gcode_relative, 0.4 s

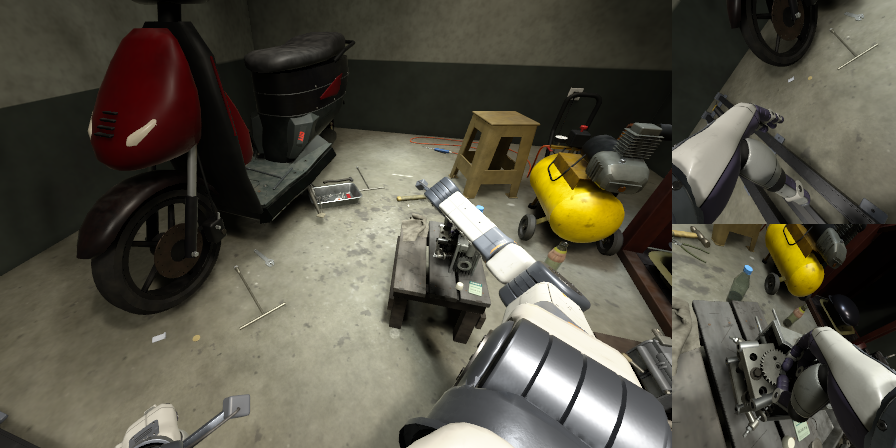R 351 -809 339, -2 -9 -100, -30 -95 9, 1, tips 18 34 106, 19 56 108, 6 44 64, -10 42 57, -22 42 52. L 382 11 347, 0 0 -100, -100 0 0, 96, tips 15 12 123, 21 -106 124, 4 -106 125, -13 -107 122, -28 -104 102. Base. Camera 113 -60 888, 58 -56 -59, -69 -72 0

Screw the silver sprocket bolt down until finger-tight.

T1 G91 G1 X1.6 Y-1.2 Z0.0 A1.0 B2.7 C35.0 S5.9
T1 M100 (thumb) -0.5 -2.2 -0.4
T1 M100 (index) 0.0 1.6 0.1
T1 M100 (ring) 0.1 -0.4 -0.9
